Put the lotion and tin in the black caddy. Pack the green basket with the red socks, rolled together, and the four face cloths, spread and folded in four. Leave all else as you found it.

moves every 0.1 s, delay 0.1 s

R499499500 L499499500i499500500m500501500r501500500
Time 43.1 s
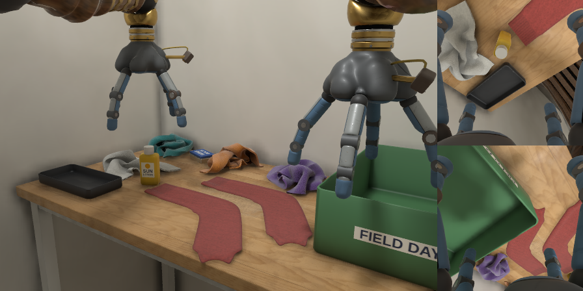C514 R556547391500600500414500552195t500390679i609500679m500609679r391500679e519480293 L454541475500600500586500448195t500610679i610500679m500390679r390500679e427476375

L499500500500501500500t500494500i494500500m500506500r506500500
L498501500500503500500t500488500i488500500m500512500r512500500
R498499499 L498501500500505500500t500489500i488500500m500511500r512500500
L499501500500507499500t500492500i489500500m500511500r511500500
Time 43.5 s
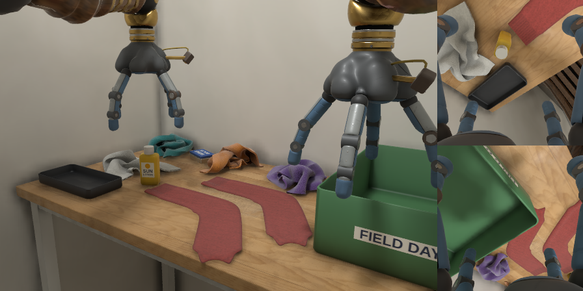C514 R556547391500600500414500552195t500390679i609500679m500609679r391500679e519480294 L454541475499600500584500445181t500600679i600500679m500400679r400500679e427476375

L498502501500509499500t500494500i489500500m500511500r511500500
L498503502500510500500t500495500i489500500m500511500r511500500
L499503502500510500500t500494500i489500500m500511500r511500500
L499503501500510500500t500493500i489500500m500511500r511500500
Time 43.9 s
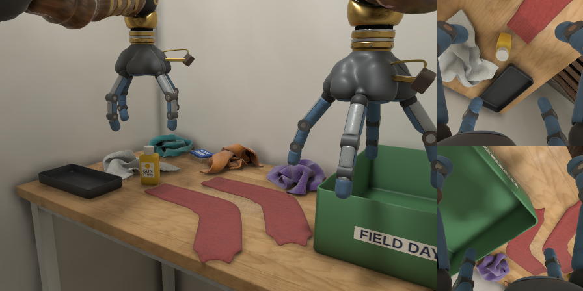C514 R556547391500600500414500552195t500390679i609500679m500609679r391500679e519480293 L454542476500600500575500434159t500592679i586500679m500413679r414500679e425479376

L498503501500510500500t500492500i489500500m500511500r511500500
L498503501500511500500t500491500i489500500m500511500r511500500
L499503501500511499500t500491500i488500500m500512500r512500500
L499503501500510499500t500491500i488500500m500512500r512500500
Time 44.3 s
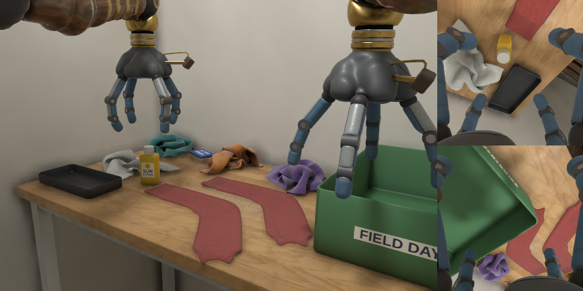C514 R556547391500600500414500552195t500390679i609500679m500609679r391500679e519480293 L454544477499600500563500422135t500581679i573500679m500427679r427500679e422481378

L498503502500510500500t500491500i488500500m500512500r512500500
L498503502500510500500t500491500i488500500m500512500r512500500
L499503501500510499500t500489500i488500500m500512500r512500500
L498503501500510499500t500488500i494500500m500511500r506500500
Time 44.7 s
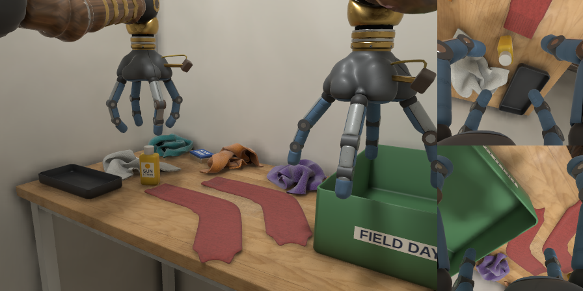C514 R556547391500600500414500552195t500390679i609500679m500609679r391500679e519480293 L454545478500600500552500414112t500571679i560500679m500440679r440500679e419484380

L498503501500511500500t500488500i494500500m500506500r506500500
L499503501500511500500t500487500i496500500m500503500r504500500
L498503501500510500500t500497499i494500499m500506499r506500499
L498503501500510500500t500490497i483500495m500516495r517500495
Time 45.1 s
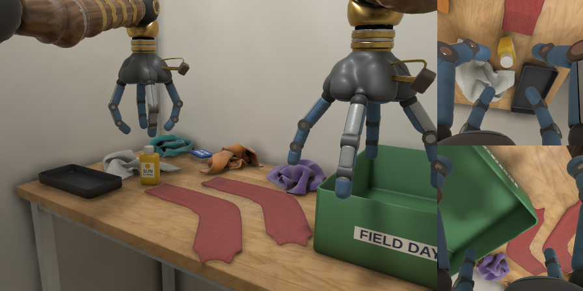C514 R556547391500600500414500552195t500390679i609500679m500609679r391500679e519480293 L454547478500600500535500406084t500554679i551500679m500450679r449500679e417487381

L499503501500510499500t500499500i499500500m500501500r501500500
L499503502500510499500t500492499i493500498m500506498r507500498
L498503502500510500500t500500501i508500502m500491502r492500502
L498503501500510500500e498502504
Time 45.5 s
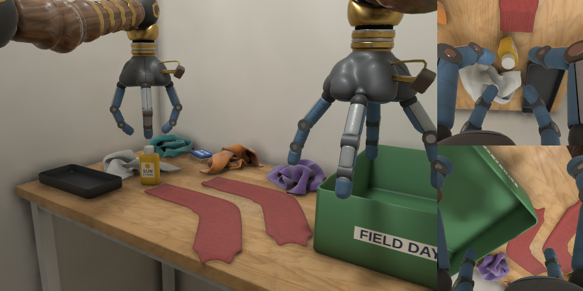C514 R556547391500600500414500552195t500390679i609500679m500609679r391500679e519480293 L454549479500600500519500402070t500548678i543500677m500458677r457500677e414489383

L499503501500511499500m500493502
L499503501500511499500
L498503501500510500500
L498503502500510500500
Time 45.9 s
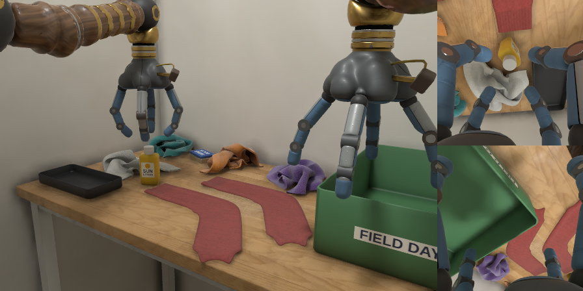C514 R556547391500600500414500552195t500390679i609500679m500609679r391500679e519480293 L454551480500600500503500400079t500549679i549500679m500450679r451500678e412490385

L499504502500510500500
L499505501500509500500
L498508500500507499500
L498513500500505499500
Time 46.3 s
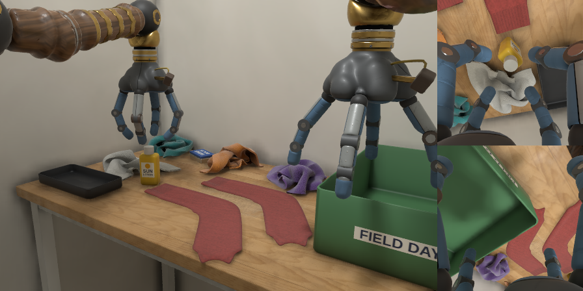C514 R556547391500600500414500552195t500390679i609500679m500609679r391500679e519480293 L454553481499600500489500401079t500549679i549500679m500450679r451500679e409492387

L499517500500503500500
L499520500
L498522500e498501501
L498523500e498501501
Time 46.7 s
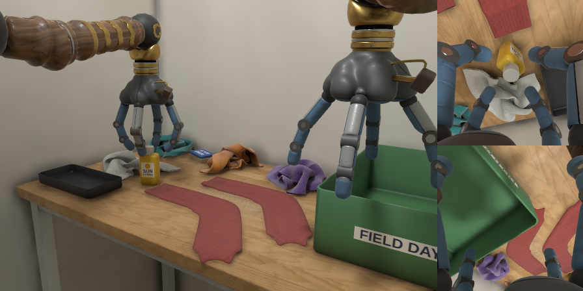C514 R556547391500600500414500552195t500390679i609500679m500609679r391500679e519480293 L454562481499600500484500401079t500549679i549500679m500450679r451500679e407494388

L499521499e497502502
L498519499e497502502
L499515500e499501502
L499511500e499500502
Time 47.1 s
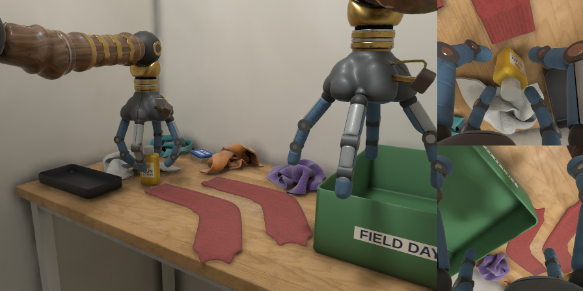C514 R556547391500600500414500552195t500390679i609500679m500609679r391500679e519480293 L454571481499600500484500401079t500549679i549500679m500450679r451500679e405495388

L499506499e500500501
Le501499500
hold
hold
hold
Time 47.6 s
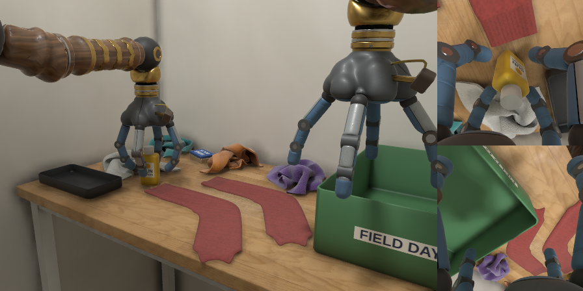C514 R556547391500600500414500552195t500390679i609500679m500609679r391500679e519480293 L454574481500600500484500401079t500549679i549500679m500450679r451500679e405495389

hold
L498499500
L497499500
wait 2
Lm500501500
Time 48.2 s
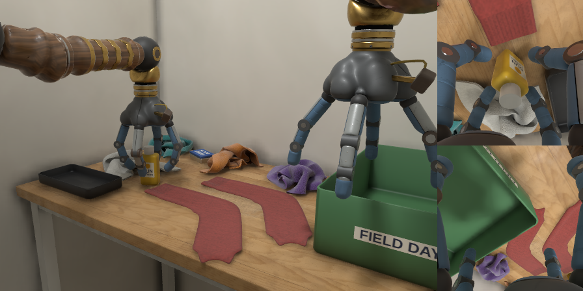C514 R556547391500600500414500552195t500390679i609500679m500609679r391500679e519480293 L453573481500600500484500401079t500549679i549500679m500450679r451500679e405495389

Lt500496500i496500500m500505500r504500500
hold
Lt500496500i496500500m500505500r504500500
Lt500496500i496500500m500505500r504500500
Lt500496500i496500500m500505500r504500500
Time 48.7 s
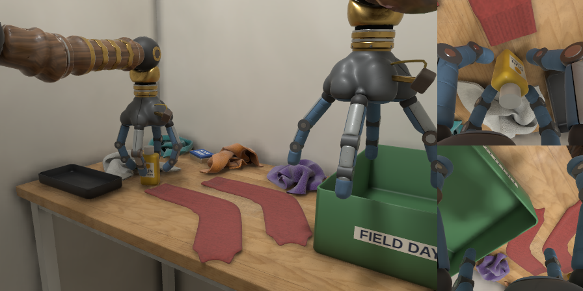C514 R556547391500600500414500552195t500390679i609500679m500609679r391500679e519480293 L453573481500600500484500401069t500545679i545500679m500456679r455500679e405495389

Lt500496500i496500500m500505500r504500500
Lt500496500i496500500m500505500r504500500
Lt500496500i496500500m500505500r504500500
Lt500496500i496500500m500505499r504500500
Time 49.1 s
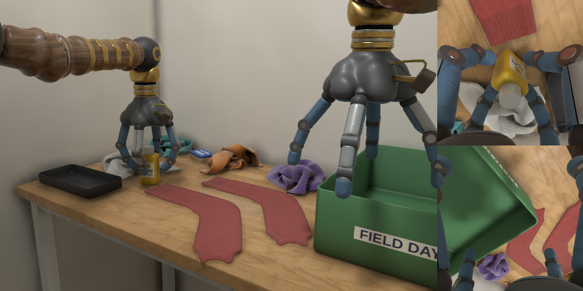C514 R556547391500600500414500552195t500390679i609500679m500609679r391500679e519480293 L453573481500600500484500401058t500539678i541500679m500462679r459500679e405495389

Lt500496500i496500500m500505499r504500500
Lt500496500i496500500m500505500r504500500
Lt500496500i496500500r504500500
Lt500496500i496500500m500504500r504500500
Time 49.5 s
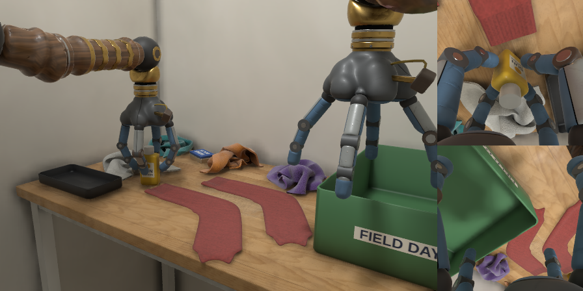C514 R556547391500600500414500552195t500390679i609500679m500609679r391500679e519480293 L453573481500600500484500401047t500534678i536500679m500467679r464500679e405495389

Lt500496500i496500500m500505500r504500500
Lt500496500i495500500m500505500r504500500
Lt500496500i500500501m500505500r504500500
Lt500496500i501500500m500505500r499500500
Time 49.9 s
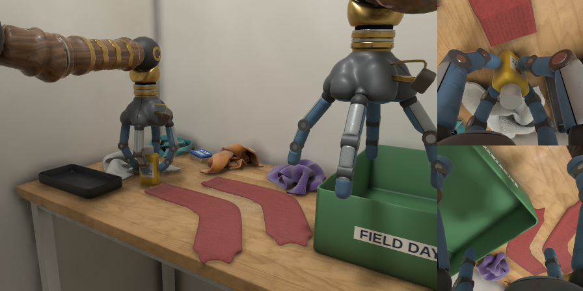C514 R556547391500600500414500552195t500390679i609500679m500609679r391500679e519480293 L454573481500600500484500401037t500529678i533500679m500473679r468500679e405495389

Lt500496500m500505500r499500500
Lt500496500i500500499m500505500
Lt500501500m500505500
Lt500498499i494500498m500505498r505500498
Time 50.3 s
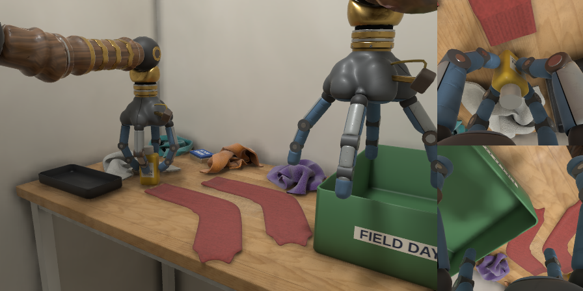C514 R556547391500600500414500552195t500390679i609500679m500609679r391500679e519480293 L453573481500600500484500401029t500526679i534500679m500477680r467500679e405495389

Lt500493496i488500495m500511494r512500495
Lt500487494i482500492m500516490r518500492
Lm500516490
Lt500488494
hold
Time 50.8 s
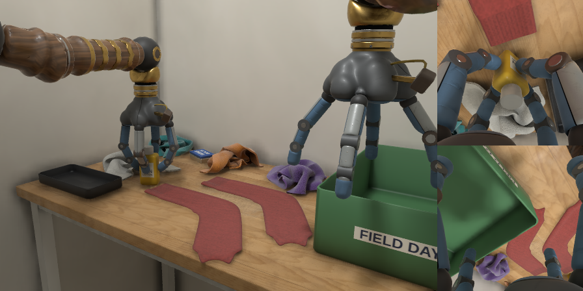C514 R556547391500600500414500552195t500390679i609500679m500609679r391500679e519480293 L453574481500600500484500401026t500525678i532500678m500479678r469500678e405495389

hold
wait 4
L499493499
L499486499
L499479500
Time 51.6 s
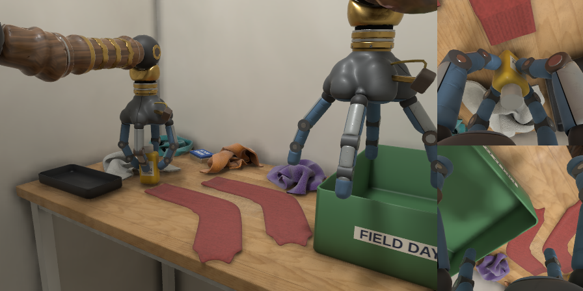C514 R556547391500600500414500552195t500390679i609500679m500609679r391500679e519480293 L453573481500600500484500401026t500525678i532500678m500479678r469500678e405495388

L498473500
L498470499
L496471499500498500500i484501493m500515492r516502493
L490478500500494500500
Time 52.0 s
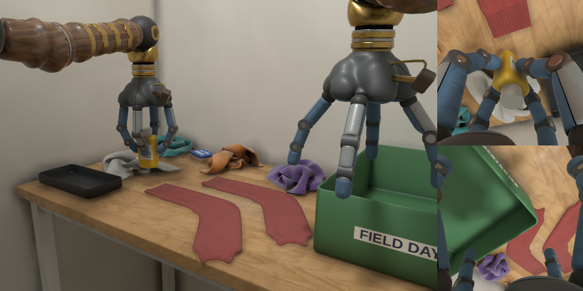C514 R556547391500600500414500552195t500390679i609500679m500609679r391500679e519480293 L453560481500600500485500401026t500525678i532500678m500479678r469500678e406494387

L484486500500491500500e504497496
L479493500500488500500
L476498500499485500500
L475500501499484500500
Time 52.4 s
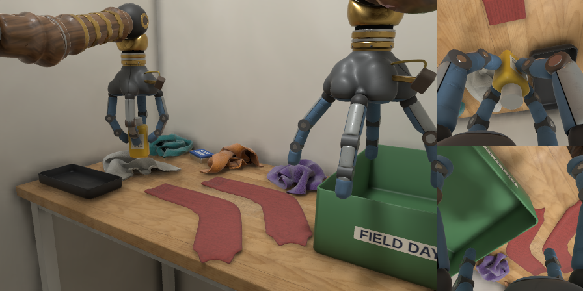C514 R556547391500600500414500552195t500390679i609500679m500609679r391500679e519480293 L447555481501600501498501400026t500525678i532500678m500479678r469500678e406494385

L475500500500485501500
L475499500500485501500
L475499500500485500500
L476499500500485500500
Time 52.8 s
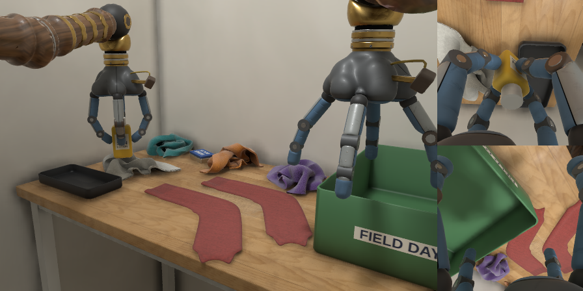C514 R556547391500600500414500552195t500390679i609500679m500609679r391500679e519480293 L435555481500600500525500403026t500525678i532500678m500479678r469500678e404495382

L476499500500485500500
L476499500499485500500
L475500500499485501500
L477500501500486501500i484502493
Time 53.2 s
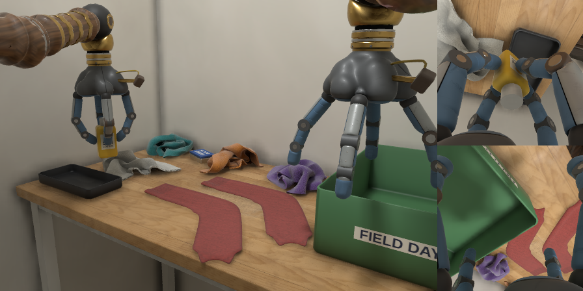C514 R556547391500600500414500552195t500390679i609500679m500609679r391500679e519480294 L425555481501600500547500412026t500525678i532500678m500479678r469500678e404495380

L480499500500488500500
L484499500500491500500
L488499500500493501500
hold
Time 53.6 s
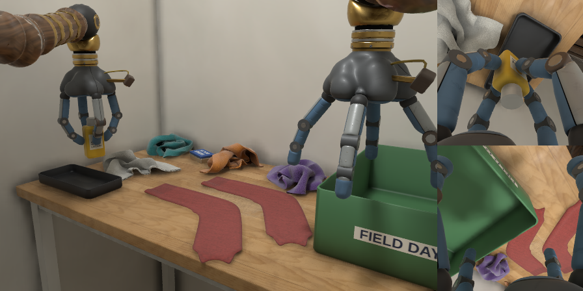C514 R556547391500600500414500552195t500390679i609500679m500609679r391500679e519480294 L417555482501600500561500421026t500525678i532500678m500479678r469500678e405494378

hold
hold
L495500501
L490501503
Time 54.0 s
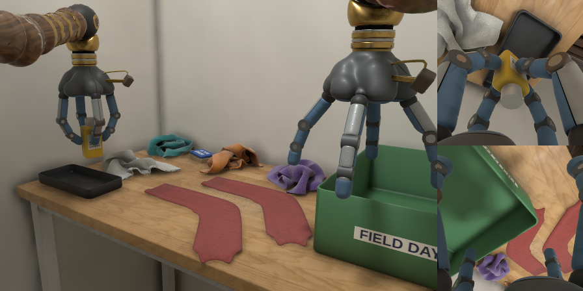C514 R556547391500600500414500552195t500390679i609500679m500609679r391500679e519480294 L416555482500600500563500422026t500525678i532500678m500479678r469500678e405494378

L486501505
L484502506
L481503508
L479503509
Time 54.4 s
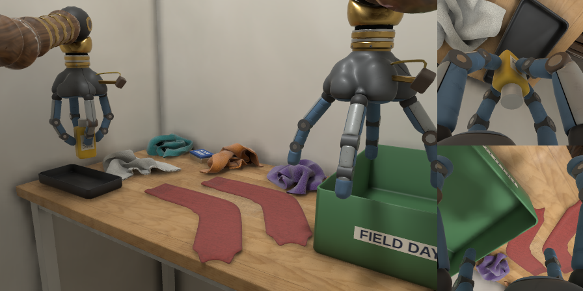C514 R556547391500600500414500552195t500390679i609500679m500609679r391500679e519480294 L410556484500600500563500422026t500525678i532500678m500479678r469500678e403495380

L479503509
L479503508
L481505507
L484508506
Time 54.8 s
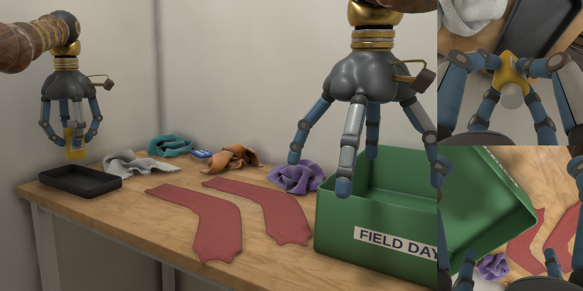C514 R556547391500600500414500552195t500390679i609500679m500609679r391500679e519480293 L402558488500600500563500422026t500525678i532500678m500479678r469500678e400497384

L488513504
L493516502
L496516501
L498516500
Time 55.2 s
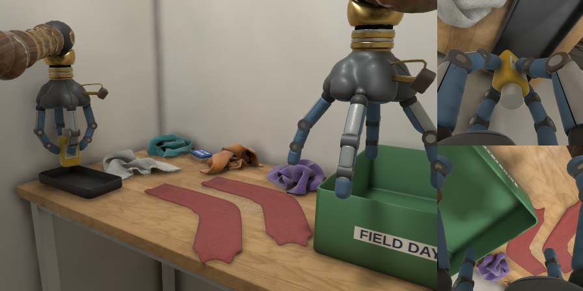C514 R556547391500600500414500552195t500390679i609500679m500609679r391500679e519480293 L398564490500600500563500422026t500525678i532500678m500479678r469500678e398499386

L499513500
L499509499t500487494i484503493r516503493
L499504499
hold
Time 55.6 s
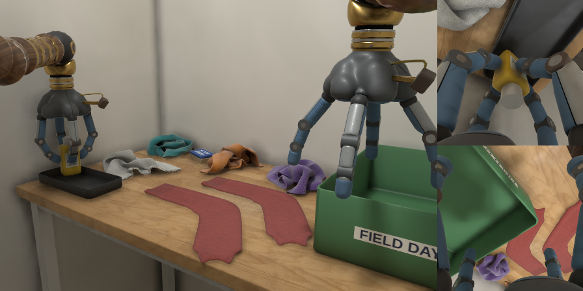C514 R556547391500600500414500552195t500390679i609500679m500609679r391500679e519480293 L397570490500600500563500422026t500525678i532501678m500479678r469500678e397499386

hold
L498501500
L498503500
L499503500
L499503499
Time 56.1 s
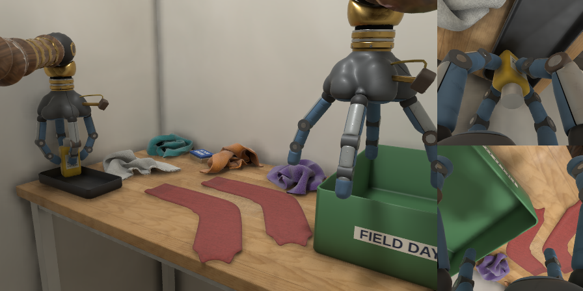C514 R556547391500600500414500552195t500390679i609500679m500609679r391500679e519480293 L397571490500600500563500422026t500525679i532501678m500479678r469500678e397499386

L498503499
L498503500t500487493m500514493
L499502500
hold
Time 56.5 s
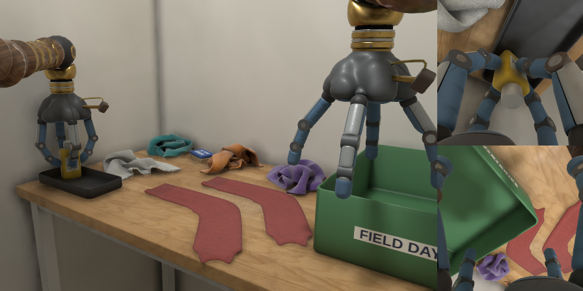C514 R556547391500600500414500552195t500390679i609500679m500609679r391500679e519480293 L397573490500600500563500422026t500525679i532501678m500479678r469500678e397499386

hold
Lt500494497i492501497m500507497r508502497
Lt500500501i499500500m500501500r501500500
Lt500501500i501500500m500499500r499500500
Lt500501500i501500500m500499500r499500500
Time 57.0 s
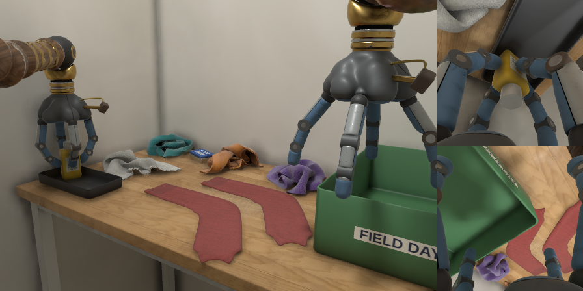C514 R556547391500600500414500552195t500390679i609500679m500609679r391500679e519480294 L397573490500600500563500422028t500526679i532500678m500478679r469500679e397499386

Lt500502499i502500499m500498499r498500499
Lt500503499i503500499m500498499r497500499
Lt500510500i509500500m500486500r491500500
Lt500514501i513500501m500482501r488500501
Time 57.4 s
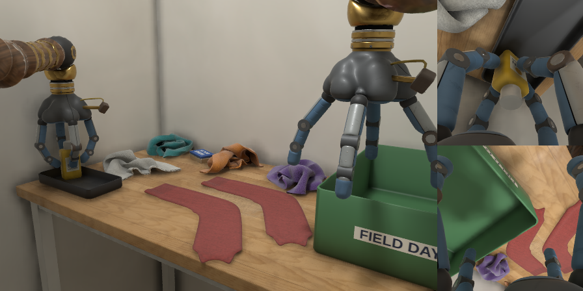C514 R556547391500600500414500552195t500390679i609500679m500609679r391500679e519480294 L398573490500600500563500422033t500528678i534500678m500476678r466500678e397499386

Li509500501r491500501
Li503500500r497500500
Li498500500m500497500r501500500
Li497500500
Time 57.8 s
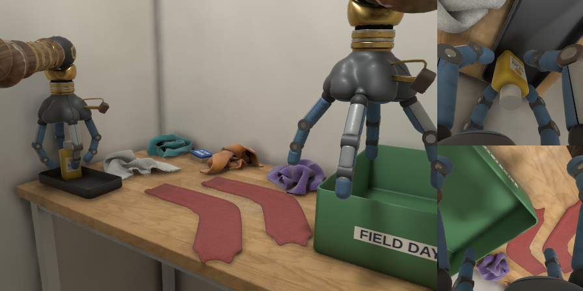C514 R556547391500600500414500552195t500390679i609500679m500609679r391500679e519480293 L398573490500600500563500422063t500542679i545500679m500459679r456500679e397499386

hold
hold
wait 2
L498494500
L498488499
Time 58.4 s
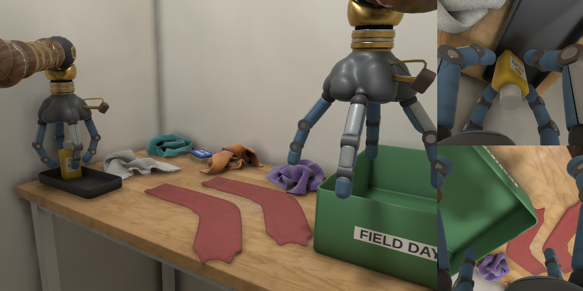C514 R556547391500600500414500552195t500390679i609500679m500609679r391500679e519480294 L398573490500600500563500422064t500542679i542500679m500458679r457500679e397499386

L499482499
L500476499
L499472500
L499470500
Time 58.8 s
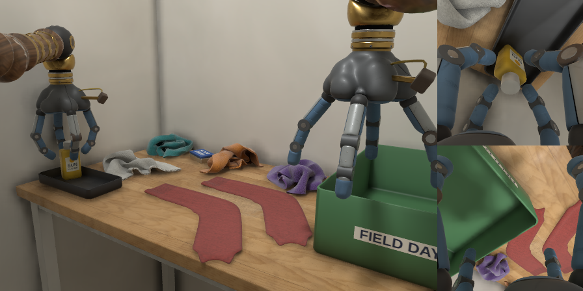C514 R556547391500600500414500552195t500390679i609500679m500609679r391500679e519480294 L397565490500600500563500422064t500542679i542500679m500458679r457500679e398499386

L501473500500502500500
L504478501500505500500
L508485503499509500500
L512490504499512500500
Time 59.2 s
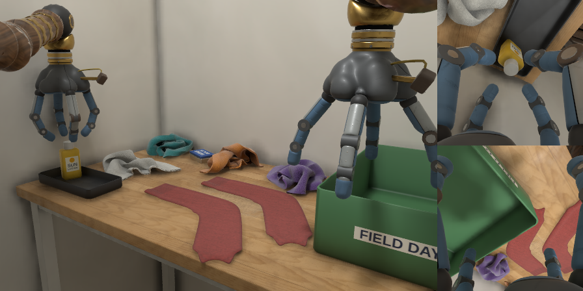C514 R556547391500600500414500552195t500390679i609500679m500609679r391500679e519480294 L399553490500600501560501420064t500542679i542500679m500458679r457500679e400498387

L514493504500513500500
L514494505500514499500
L513494504500514499500
L513494504500514500500
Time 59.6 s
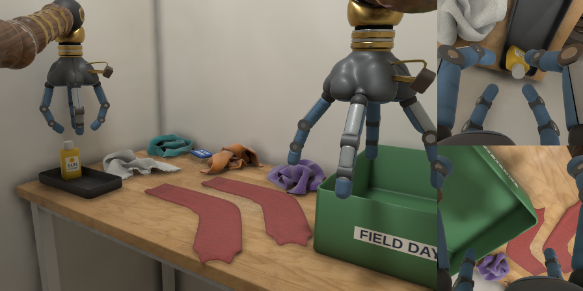C514 R556547391500600500414500552195t500390679i609500679m500609679r391500679e519480294 L405549492500600500542500409064t500542679i542500679m500458679r457500679e398499390

L514494504500514500500
L513494505500514499500
L512494505500513499500
L511495504501511499500
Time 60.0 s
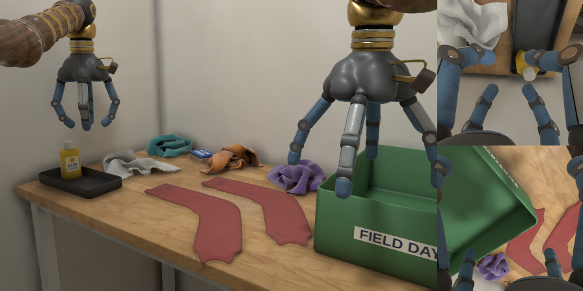C514 R556547391500600500414500552195t500390679i609500679m500609679r391500679e519480293 L411547494499600500524500403064t500542679i542500679m500458679r457500679e397499394

L509496502501509499500
L505497501500506500500
L502498501500503500500
hold
